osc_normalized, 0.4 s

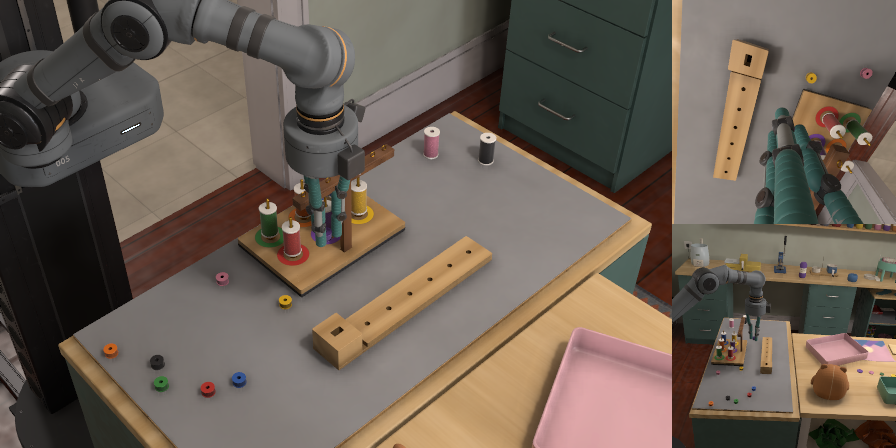R 583 173 192, 0 0 -100, -50 -87 0, 19. Camera 1376 -485 1136, -56 48 -67, 66 75 -2

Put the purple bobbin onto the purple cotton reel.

[-0.387, 0.334, 0.231, 0.000, 0.000, 0.000, 0.76]
